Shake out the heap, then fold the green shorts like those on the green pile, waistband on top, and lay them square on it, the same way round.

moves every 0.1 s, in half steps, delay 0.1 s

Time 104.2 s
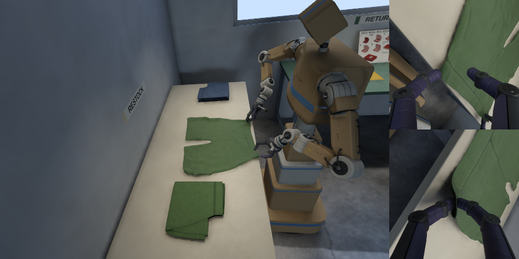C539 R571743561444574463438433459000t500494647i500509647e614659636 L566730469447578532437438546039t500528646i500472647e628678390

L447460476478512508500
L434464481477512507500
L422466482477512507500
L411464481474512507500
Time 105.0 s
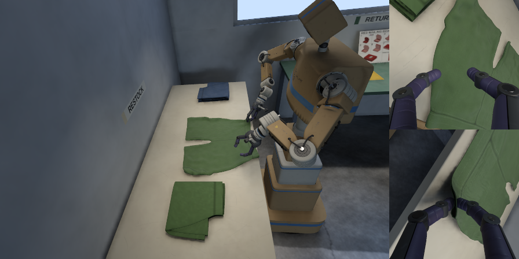C539 R571743561444575463438433459000t500494647i500509647e614659636 L534713461441579515456452576040t500528646i500472647e586661397

L441436494471516505500e430412537
L445434495469516504500e436396533
L447428494471514505500e450392535
L449424493471514505500e463394537
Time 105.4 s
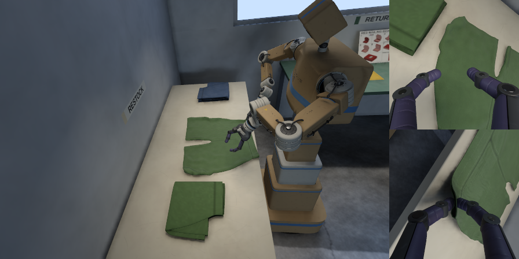C539 R571743561444574463438433459000t500494647i500509647e615659636 L521700460439579505467469589040t500528646i500472647e572642404

L452418496468516505500e469396542
L456416498471516505500e481400544
L462418500473514505500e492412537
L470428499476512504500e497424536
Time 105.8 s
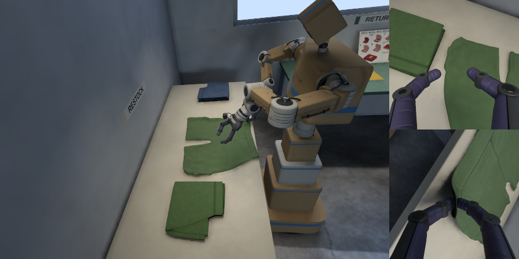C539 R571743562444574463438433459000t500494647i500509647e615660636 L510683459436577495479489597040t500528646i500472647e566620412

L480446500482510504500e501444524
L490466500489506501500e502466517
L496480499
hold
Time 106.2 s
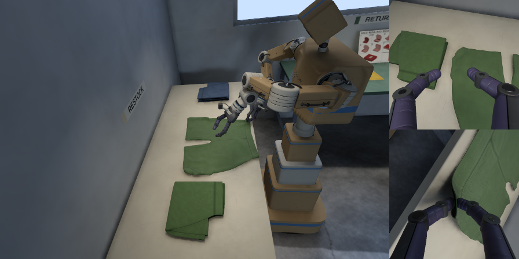C539 R571743562444574463438433459000t500494647i500509647e615659636 L506673459434575490485500599040t500528646i500472647e566607417

hold
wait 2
B500500499
R501498498 B500500498
R501498496 B501500497
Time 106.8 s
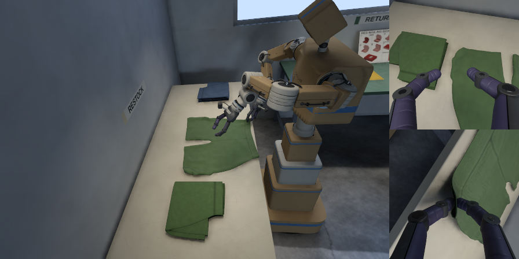C539 R571743562444574463438433459000t500494647i500509647e615659636 L506673459434575490485500599040t500528646i500472647e566606418

R501496496500498500500 B501501495
R499496494 B501501494
R501498493500496500500 L504498498 B502501493
R502498491 B502501492
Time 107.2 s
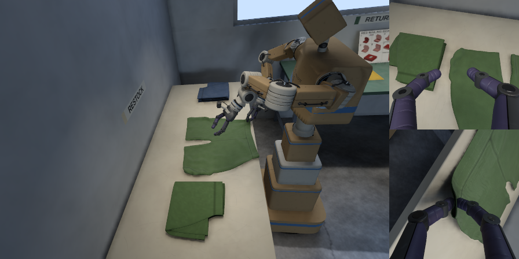C539 R571742562444574463438433459000t500494647i500509647e615659636 L505673461434575491487500599040t500528646i500472647e564606419

R501498493500496500500 B502501491
R500496490502496501500 B502501490
R500498490502496501500 B503502489
R500498490500494500500 B503502488
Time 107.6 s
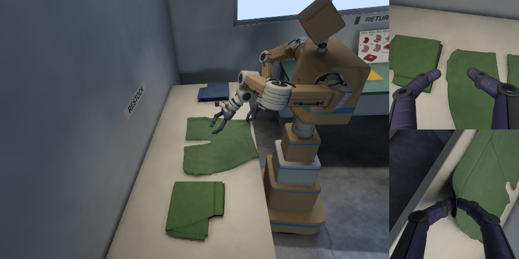C539 R571742562444574464438433459000t500494647i500509647e617659636 L502673464434575493489500599040t500528646i500472647e561607420

R499498489500494500500 B503502487
R497496488500494500500 B503502486
R500496487500494500500e483496492 B503502485
R498496486500494500500e483496492 B504502484
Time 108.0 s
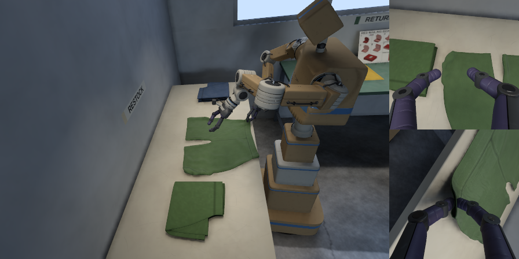C539 R571743562444575463438433459000t500494647i500509647e619659635 L499673469434575496494500600040t500528646i500472647e556607423

R498498486500494500500e486498492 B504502483
R498498486500492500500e488498493 B504502482
R498498486500492500500e487498495 B504502481
R498496483500492500500e485500493 B504502480
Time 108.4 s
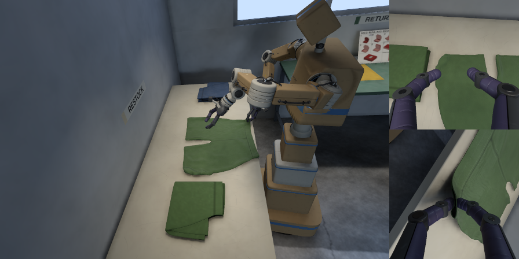C539 R571743562444575463438433459000t500494647i500509647e621659635 L495673477434575499499500600040t500528646i500472647e550606427

R498498483500492500500e486500492 B504503480
R498498483500492500500e486498492 B505503480
R498496483500492500500e483496492 B505503479
R496496482500492500500 B505503478
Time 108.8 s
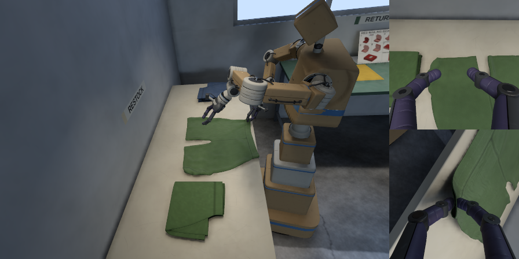C539 R571743562444575464438433459000t500494647i500509647e624659634 L491673485434575503505500600040t500528646i500472647e543606432

R498498480500490500500 B505503477
R498498480500490500500 B505503477
R498498480500490500500 B506503476
R498496480500490500500 B506503476
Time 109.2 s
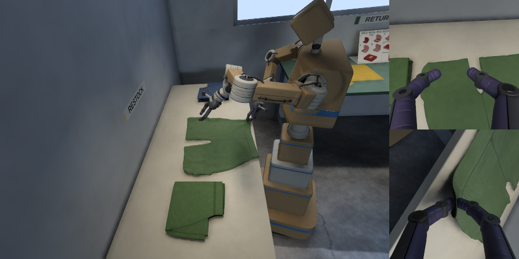C539 R571743562444574464438433459000t500494647i500509647e627659633 L488673495434575508512500599040t500528646i500472647e535606438

R496496482500490500500 B506503476
R495498481500490500500 B505503476
R498498480500490500500 B505503475
R498496480500490500500 B506503475
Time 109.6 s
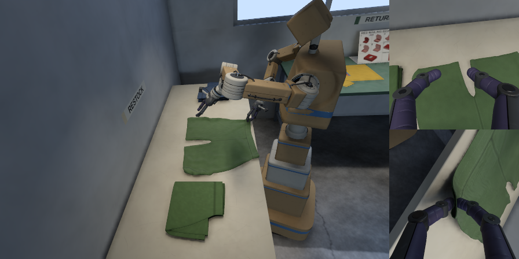C539 R571743562444575463438433459000t500494647i500509647e630658631 L484673505435575513519500598040t500528646i500472647e528606446

R496496479500490500500 B506503475
R496498479500490500500 B505503475
R496498479500490500500 B505503475
R498498480500490500500 B506504475
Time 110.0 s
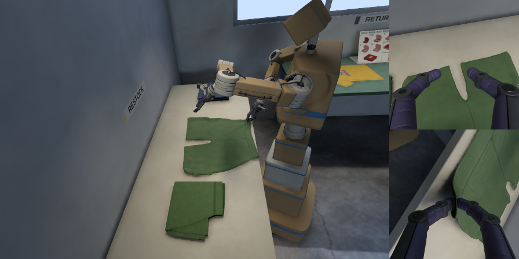C539 R571743562444575463438433459000t500494647i500509647e633659630 L482673517436575518527500596040t500528646i500472647e521606454

R496498482500492500500 B506504475
R496496479500490500500 B506503475
R496496479500490500500e478496493 B506503475
R498498480500490500500e478496493 B505503476
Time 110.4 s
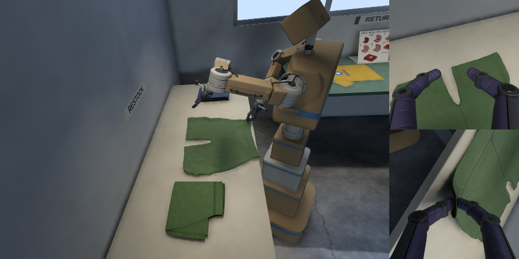C539 R571742562444574464437433460000t500494647i500509647e636659628 L480673528437575522534500594040t500528646i500472647e514606462

R498498480500490500500e481498492 B505503476
R498496480500492500500e483498492 B505503477
R496498482500492500500e483500492 B505503477
R496498482500490500500e483500492 B505503478
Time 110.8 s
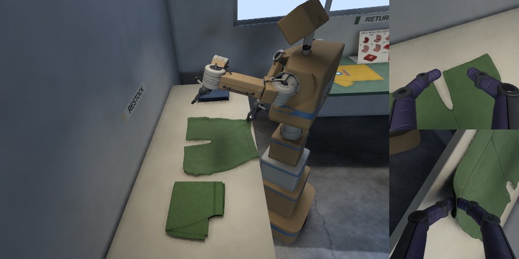C539 R572743562444575464437433460000t500494647i500509647e639658626 L479673539439575527541500591040t500528646i500472647e508606471

R496496482500490500500e485500493 B505503478
R498496483502492501500e485498493 B505503478
R498498483502492501500e484498495 B505502479
R497498485500492500500e484498495 B505502480
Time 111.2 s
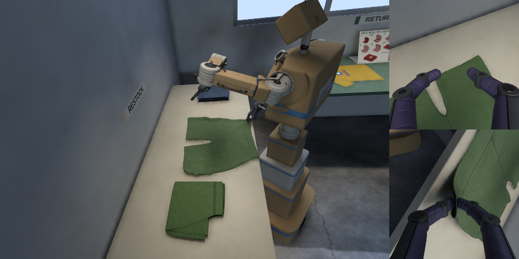C539 R572743562444575464437433460000t500494647i500509647e641658624 L479673549441575531547500588040t500528646i500472647e504606479

R500498484498492499500e487500495 B504503481
R498496486500494500500e487500495 B504503482
R498498483500494500500e487500495 B504502482
R498498486500494500500e487500495 B504502483
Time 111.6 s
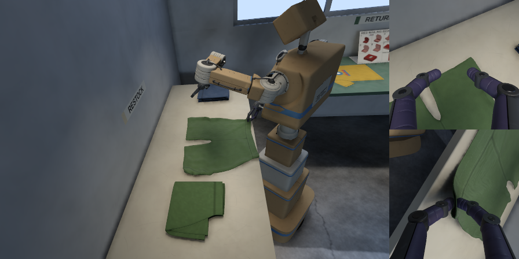C539 R572743562444575464437433460000t500494647i500509647e643658622 L480673557443575534552500586040t500528646i500472647e500606487

R500496487500492500500e488500496 B504502484
R499496489e488500496 B503502485
R499496489499494502500e488498496 B503502486
R500498487500494500500 B503502487
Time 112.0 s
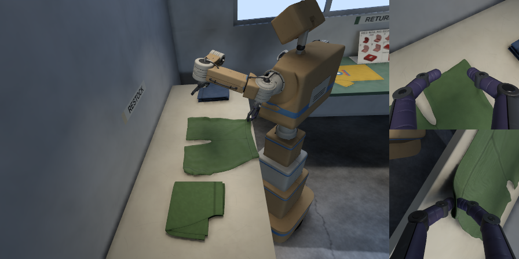C539 R572743563444574464437433460000t500494647i500509647e645658621 L480673565445575537556500583040t500528646i500472647e497607493

R499498489500496500500 B503501488
R499498492500496500500 B503501489
R501498493500496500500 B502502490
R501498493502496501500 B502502491
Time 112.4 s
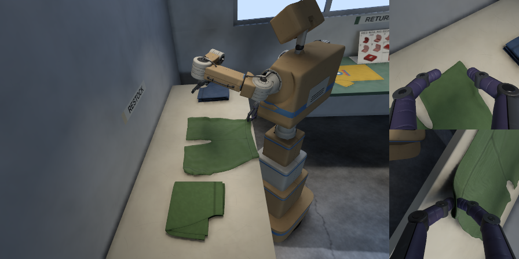C539 R572743563444574464437433460000t500494647i500509647e645658620 L481673570446575539559500581040t500528646i500472647e496606499

R501496493 B502501492
R501496493500498500500 B502500493
R501498496 B501500494
R502498497500498500500 B501501496
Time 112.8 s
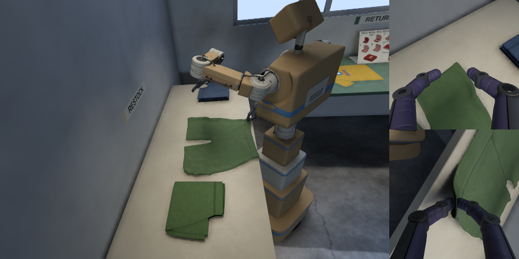C539 R572742563443574464437433460000t500494647i500509647e646658619 L482673574447575540560500580040t500528646i500472647e494606502

B500501497
R500498497500498500500
B500500499
hold
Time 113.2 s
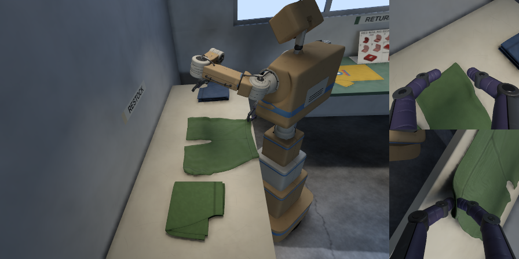C539 R572743562444574464437433460000t500494647i500509647e647658618 L482673574447575541561500579040t500528646i500472647e494606503

R503496500
hold
hold
hold
R503496500
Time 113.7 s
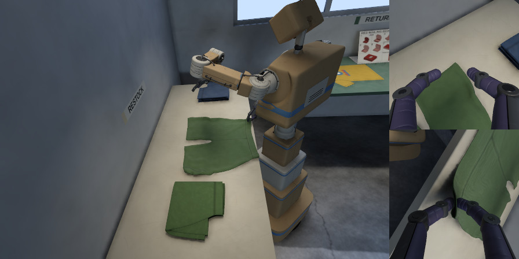C539 R572742563444574464437433460000t500494647i500509647e647658618 L482673575447575541561500579040t500528646i500472647e494606503

R503494500 L503502500
Re499502504 L503506500e498520503
Re499506507 L502512497e496530502
Re499508507 L502516497e497530500
